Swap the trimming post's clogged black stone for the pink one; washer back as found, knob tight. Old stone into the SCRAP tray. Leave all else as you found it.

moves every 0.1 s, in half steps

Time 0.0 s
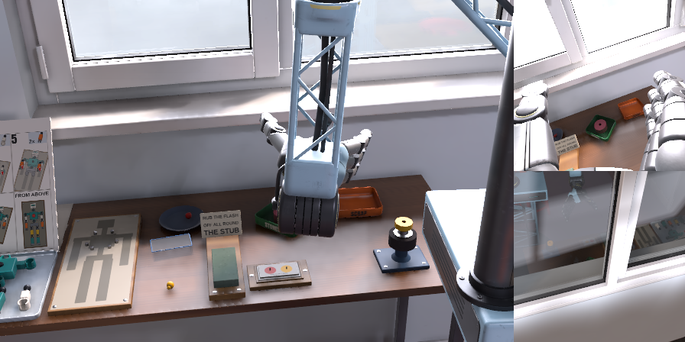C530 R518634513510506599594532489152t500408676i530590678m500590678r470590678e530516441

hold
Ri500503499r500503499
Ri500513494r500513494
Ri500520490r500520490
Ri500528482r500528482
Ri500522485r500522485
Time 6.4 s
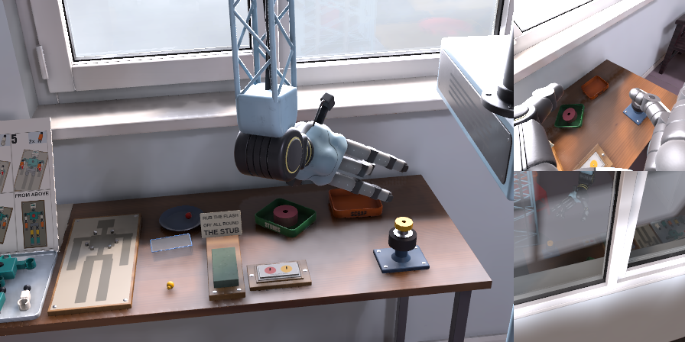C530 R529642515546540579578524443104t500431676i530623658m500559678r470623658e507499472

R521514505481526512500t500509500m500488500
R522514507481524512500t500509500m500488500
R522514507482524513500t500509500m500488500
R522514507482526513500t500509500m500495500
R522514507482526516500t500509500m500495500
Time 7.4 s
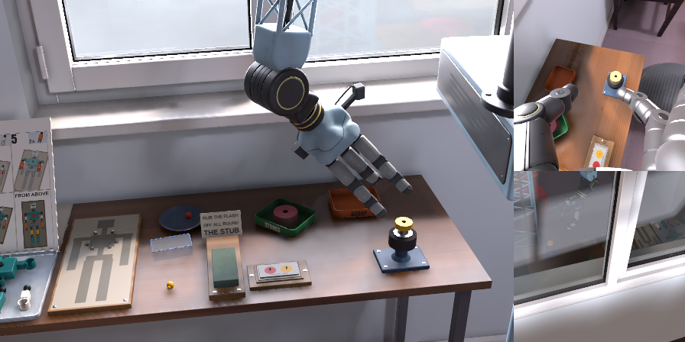C530 R541651517558573536537516408059t500455676i530623658m500538678r470623658e529488501

R525514507488526519500t500502500i500501498m500501500r500501498
R524514506489526521500t500502500m500503501
R525514507492528521500t500500501i500505496m500511503r500505496
R525514507492528521500m500505501
R525514507493528522500
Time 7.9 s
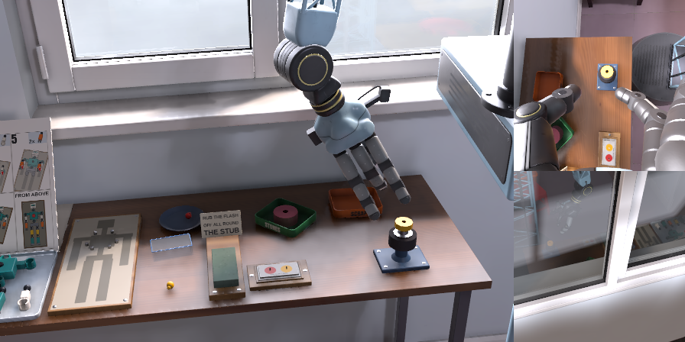C530 R548655518550585516510512401053t500459676i530620661m500535678r470620661e543485513

R527514506493528522500i500504496r500504496
R527514506496528522500m500501500
R527516506496528522500
R527516503499528523500i500504496r500504496
R527516506499528523500
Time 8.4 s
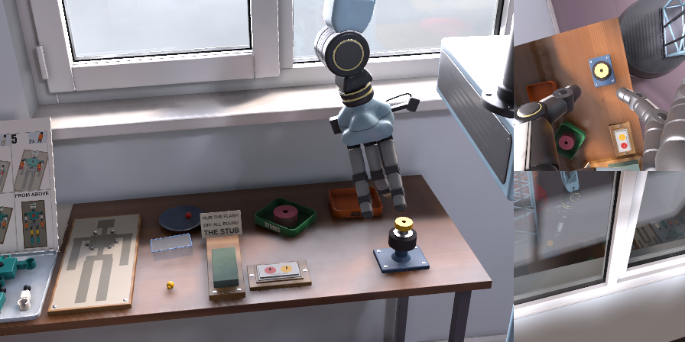C530 R555660519532595500480507402054t500460676i530621660m500537678r470621660e556482521

R527516503502528523500
R527516506502528523500
R527516503503526521500
R527516503505526520500
R523514498503522516500e419508451
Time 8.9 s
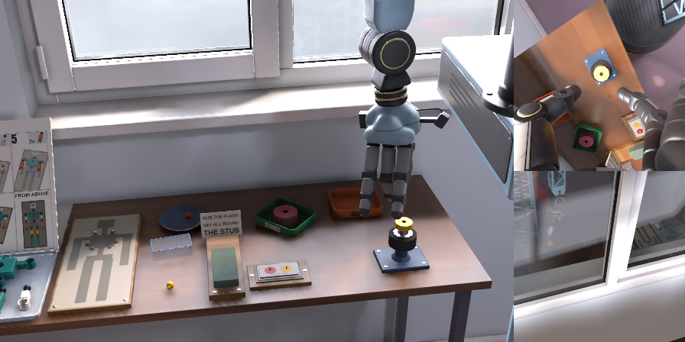C530 R561665520514599497457503410054t500460676i530622660m500538678r470622660e555481520

R516508499504518513500e411516445
R514506501504516510500e418520447
R511506503505514509500e436524458
R513506502505512509500e453524472
R510506502504508507500e468520483
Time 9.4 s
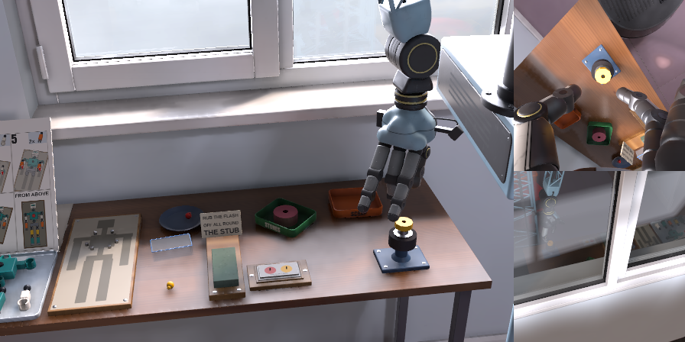C530 R565667520502600499441500419054t500460676i530622660m500538678r470622660e538486509

R505504503503504503500e482512492
Re493504495
hold
hold
R500506497500508500500
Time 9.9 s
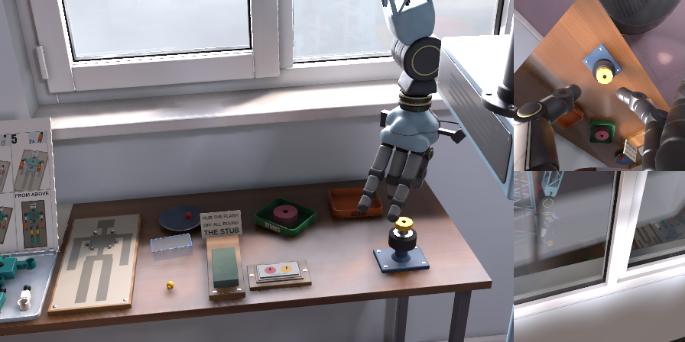C530 R565668521500600500440500420054t500460676i530622660m500538678r470622660e536488508

R500516494500518500500
R499526493500528500500
R496532490500534500500
R498534489500538500500
R498530491500538500500
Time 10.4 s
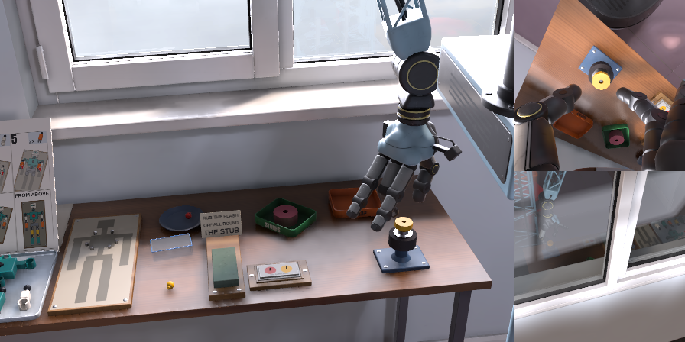C530 R565675518500600500421500439054t500460676i530622660m500538678r470622660e534494511

R499520493500538500500
R499510496500542500500
R501506499500566500500
R500502500500592500500
R501500501500606500500
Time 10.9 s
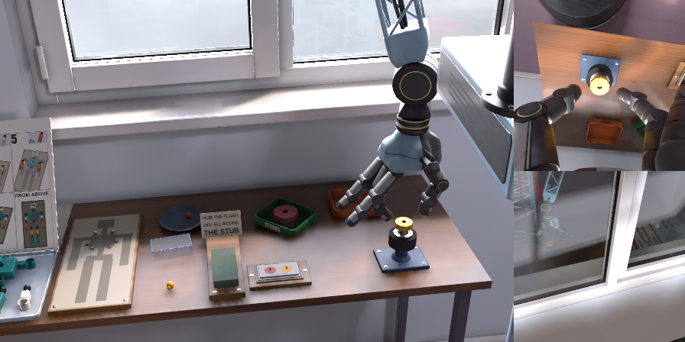C530 R564678518501600500400501491054t500460676i530622660m500538678r470622660e541496518

R500500500499608501500
R500502500499608501500
R500502500500608500500
R500500500500608500500
R500500500500608500500
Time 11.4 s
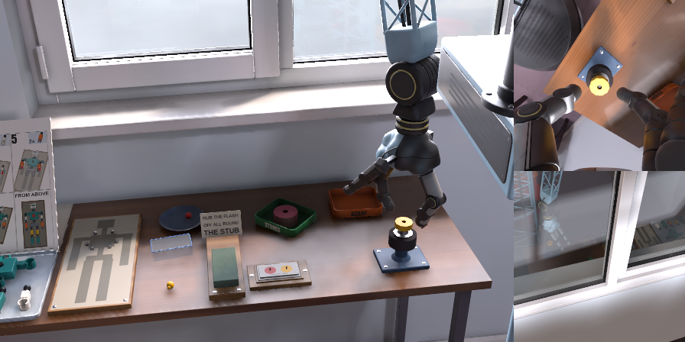C530 R564678517501600500440500580054t500460676i530622660m500538678r470622660e553495527

R501502501499606501500
R500502500499606501500
R500502500500606500500
R500500500500606500500
R500502500500608500500
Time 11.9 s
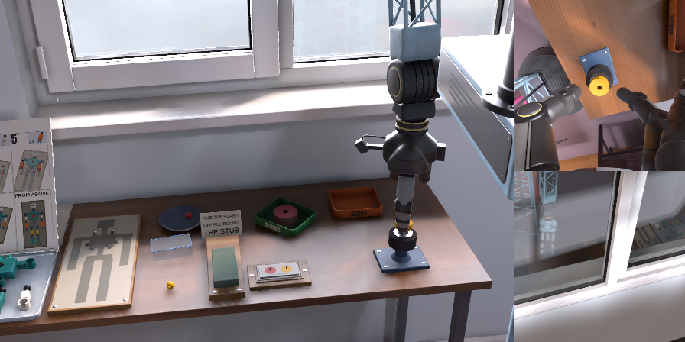C530 R564679518501600500537500593054t500460676i530622660m500538678r470622660e564495534

R501502501500608500500
R500502500500606500500
R500500500501606501500e562512530
R501502499501608501500
R503502500500608500500
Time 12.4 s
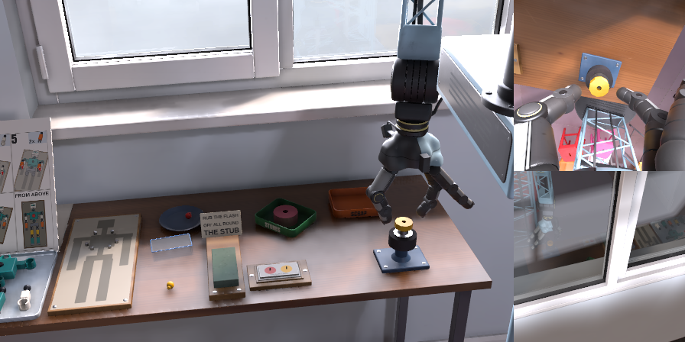C530 R564679518500600500596499527054t500460676i530622660m500538678r470622660e579498541

R501502501499606501500
R499500501499606501500
R500502500500608500500
R501502501500608500500
R500502500501604501500
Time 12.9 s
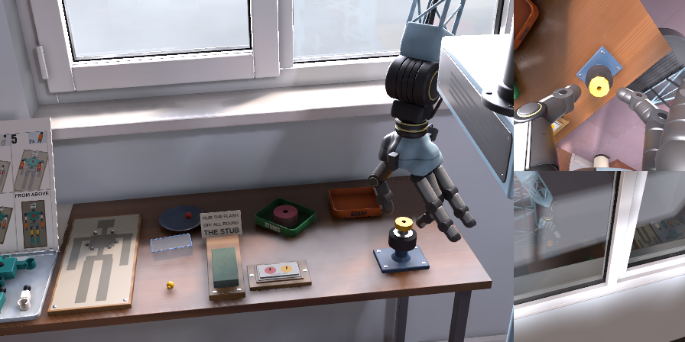C530 R564680517501600500567499425054t500460676i530622660m500538678r470622660e605507550

R501500501501602501500
R500502500500602500500
R500502500500600500500
R500502500500598500500
R501502501501596501500
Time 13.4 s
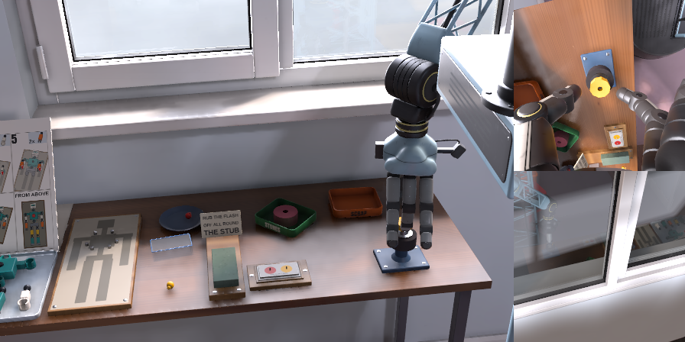C530 R564680517501600500478500402054t500460676i530622660m500538678r470622660e630523553

R500506500501584501500
R500510500500560500500
R500516500500542500500e536550498
R500518500500536500500e548566494
R501516499500530500500e554570492
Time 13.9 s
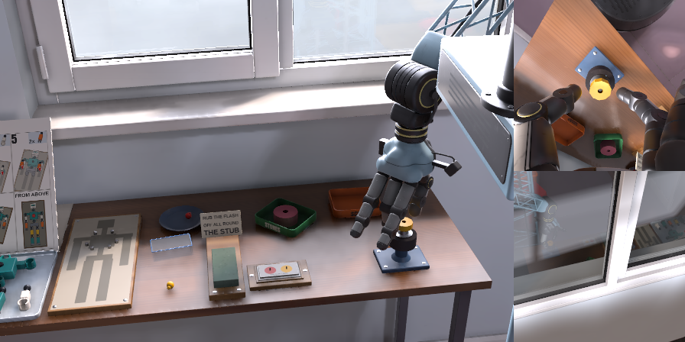C530 R564684518501600500429500429054t500460676i530622660m500538678r470622660e644538553

R501510499501520501500e544558490
R499508499501510501500e529536493
Re511514498
hold
R500498500500500500500
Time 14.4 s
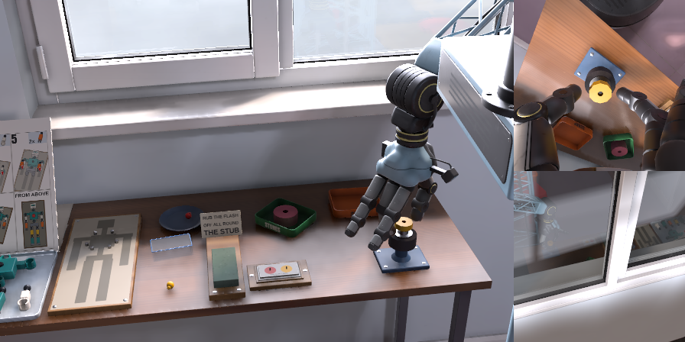C530 R564685518500600500423500437054t500460676i530622660m500538678r470622660e651546551

hold
hold
R501502499t500504500i500503497m500496500r500503497e510514496
R502504496t500507500m500493500e516526494
R502502496500498500500t500510500m500490500e520528493
Rt500512500m500489500e520524493
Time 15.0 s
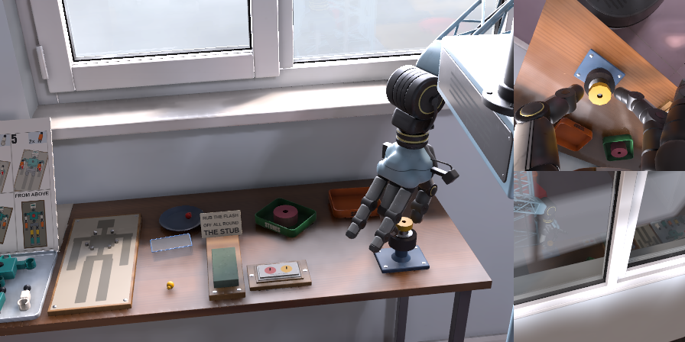C530 R565686517500600500423500436043t500465676i530621661m500532678r470621661e653550550

R499498501500498500500t500512500m500489500
Rt500507498i500503497m500489497r500503497
R500502500500498500500t500513495i500499500m500477491r500499500
R500502500500494500500t500521491i500496503m500465483r500496503
R500500500500476500500t500522491i500494505m500465483r500494505
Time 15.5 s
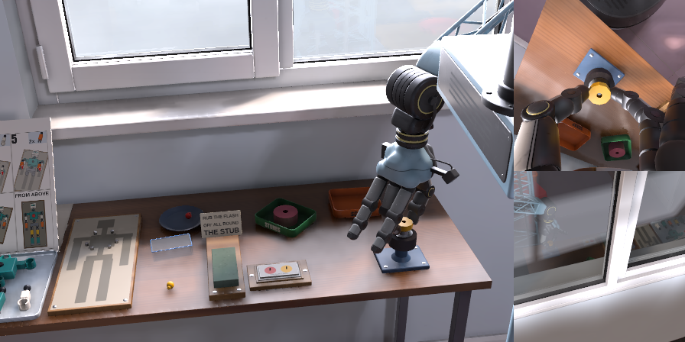C530 R564686517500600500425500434028t500473675i530616664m500525678r470616664e654551550

R500498500500454500500t500525490i500495504m500462482r500495504
R500498500500430500500t500527489i500496503m500459480r500496503
R500498500500414500500
R500498500500406500500i500497502r500497502
R500498500500404500500
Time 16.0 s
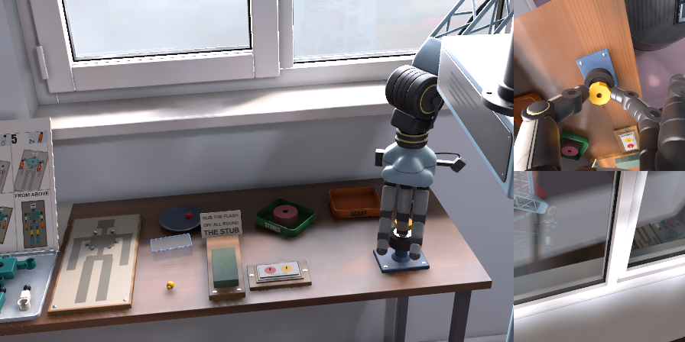C530 R564686517500600500480500402027t500474675i530609669m500524677r470609669e641538553

R501498499500402500500
R500500497500402500500
R499500499500400500500i500499501r500499501
R500500497500396500500
R500500497500394500500
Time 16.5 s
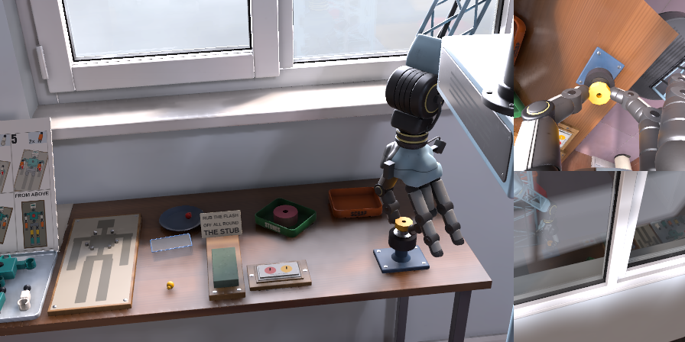C530 R564686517500600500560500420027t500474675i530608670m500524677r470608670e620521554

R500500497500394500500
R500500497500394500500
R500500497500394500500
R500500497500394500500
R500500497500394500500
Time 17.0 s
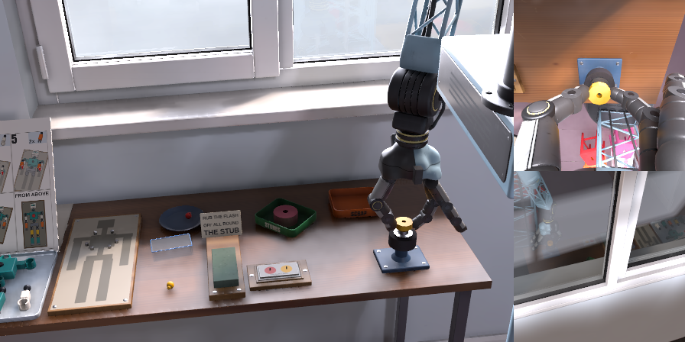C530 R564685517500600500599500516027t500474675i530606672m500524677r470606672e593509549

R500500497500394500500
R500502497501394499500
R500502497501394499500
R500502497500394500500
R500502497500394500500
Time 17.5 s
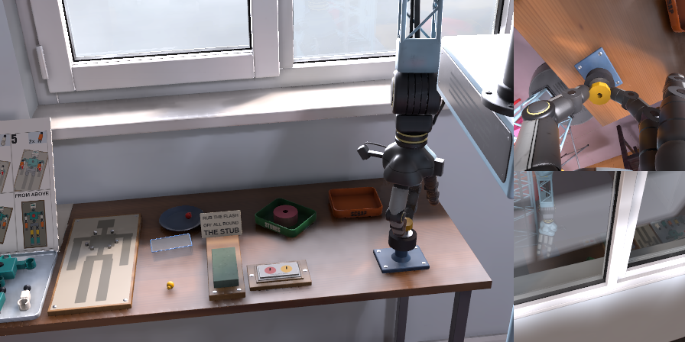C530 R564685517500600500549500587027t500474675i530606672m500524677r470606672e572503541

R501502499500394500500
R501502499500394500500
R500502500500394500500
R500502500500394500500
R500502500501394499500
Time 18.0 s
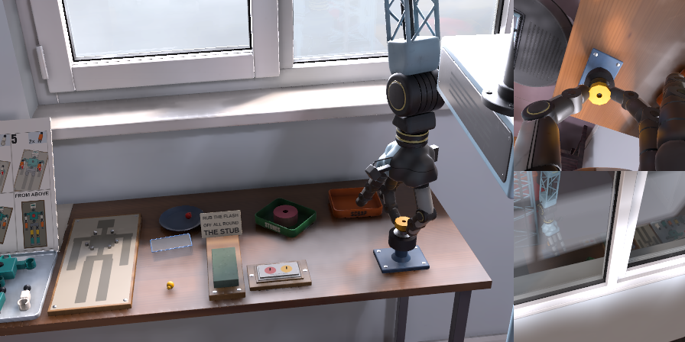C530 R564685517500600500445500584027t500474675i530606672m500524677r470606672e559502534

R500502500501394499500
R500502500500394500500
R500502500500396500500
R500502500500396500500
R500502500500394500500
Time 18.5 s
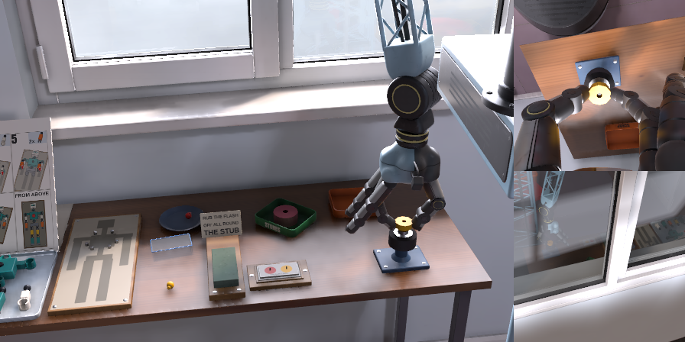C530 R564685517500600500400500500027t500474675i530606672m500524677r470606672e546502526

R500502500500394500500
R500502500501394501500
R499502499503396500500
R500504497501396499500
R501504499500394500500
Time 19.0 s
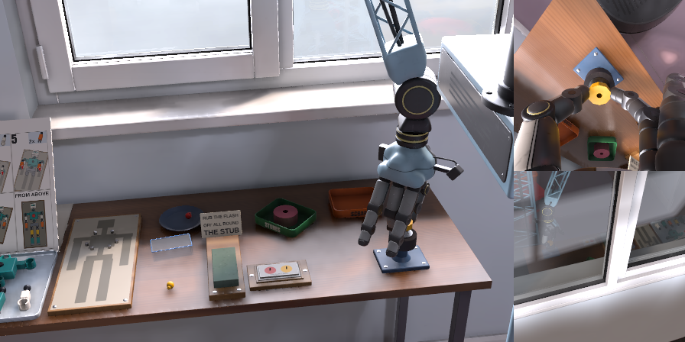C530 R564685518500600500445500416027t500474675i530606672m500524677r470606672e530506513

R501504499500394500500
R500504497501394501500
R500504497503394500500
R502504496501396499500
R502504496500396500500
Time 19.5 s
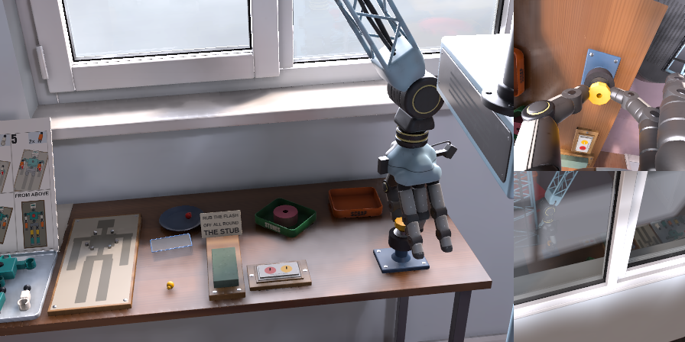C530 R564685518500600500540500409027t500474675i530606672m500524677r470606672e510517493

R503504497501398501500
R503504497501400501500
R502504496500402500500
R504506496500414500500e458578417
R504504496501436501500e467572427
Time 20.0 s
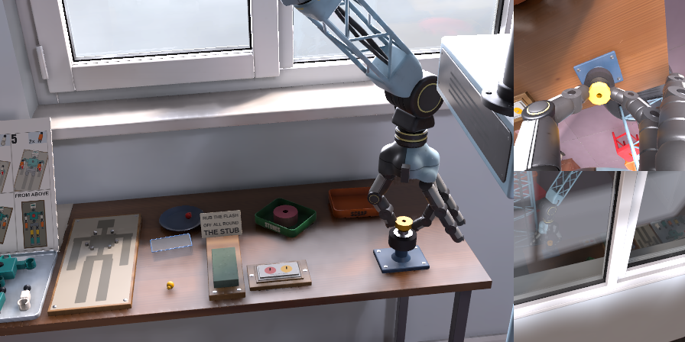C530 R564685518500600499597500476026t500474675i530606672m500524677r470606672e498533473

R504504496501462501500
R504506496500484500500
hold
hold
Rt500516494m500477491
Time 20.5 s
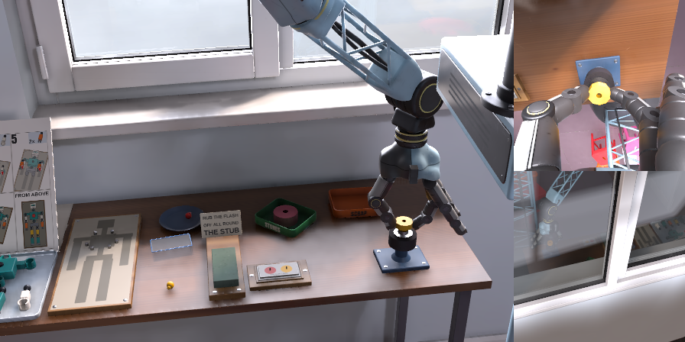C530 R564684518500600500600500494027t500474675i530606672m500524677r470606672e496538467

R504504496500504500500t500501500i500501500m500497500r500501500
R503504497t500499500m500500501
R503502497499506501500m500501500
R501502499499508501500t500500499i500501500r500501500
R501500501500514500500m500501499
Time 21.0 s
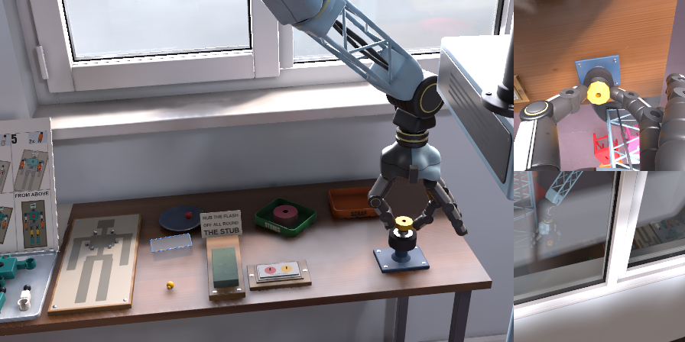C530 R564684518500600500600500491031t500470676i530607671m500525678r470607671e496537468

R500500500500532500500t500497500i500499501m500504500r500499501
R501500499500556500500t500495500i500508495m500508500r500508495
R501500501500578500500t500494500i500511492m500506500r500511492e523456549
R500498500500592500500t500496500i500509494r500509494
R500498500500598500500t500499500i500512491m500501500r500512491
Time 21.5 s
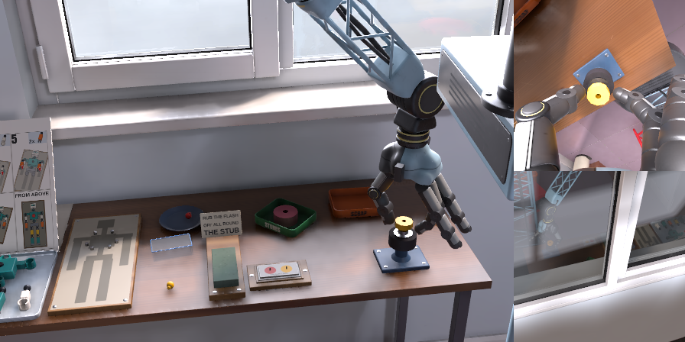C530 R564685518500600500585500447042t500466675i530612668m500532678r470612668e501528478

R501500501499602499500
R500500500499606499500i500509492r500509492
R499498501499608499500
R500498500500608500500i500503497r500503497
R500500500500608500500t500500501e569456578
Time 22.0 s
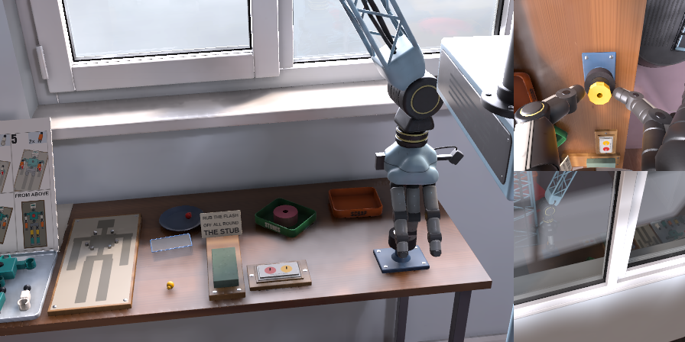C530 R564685518500600501492501400043t500465675i530624658m500532678r470623658e516512499

R499500499497608500500i500501499r500501499
R500500500497608500500
R500498503499608501500
R500498500500608500500
R500500500500608500500
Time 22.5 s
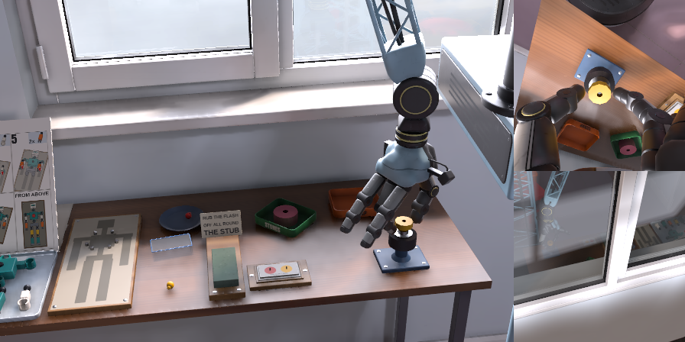C530 R564685518500600501411501455043t500465676i530624657m500532678r470624657e535504517

R501502499499608501500
R500500500499608501500
R500498500499608501500
R500500500499608501500
R501500499499608501500
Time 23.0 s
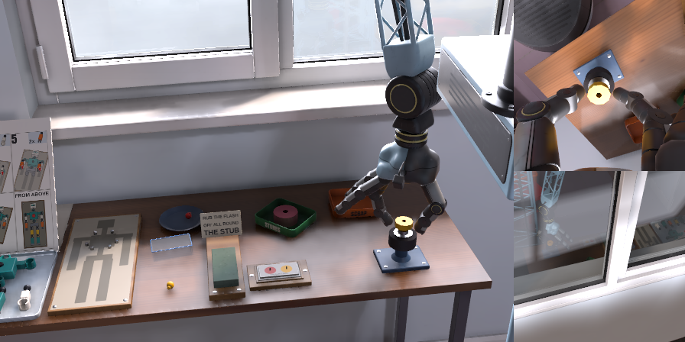C530 R564685518500600500410500544043t500465676i530624657m500532678r470624657e550502528

R500500500499608501500
R500500500500608500500
R500500500500606500500
R500500500499606501500
R501500499499608501500
